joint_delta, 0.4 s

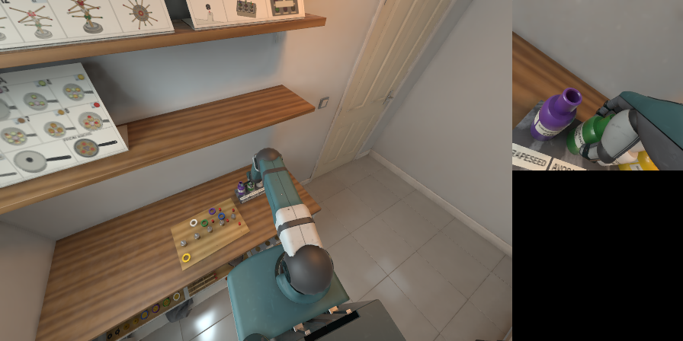R joints 6 80 76 -13 0, 692 -47 97, 0 0 -100, 100 -9 0, 43, tips 16 17 124, 22 75 126, 4 74 126. Torso joints 931. Base. Camera 13 148 1059, 61 -21 -76, -33 -94 0

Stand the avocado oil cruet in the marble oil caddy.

R500499501500500505t500496500i500504500m500504500 B500500500
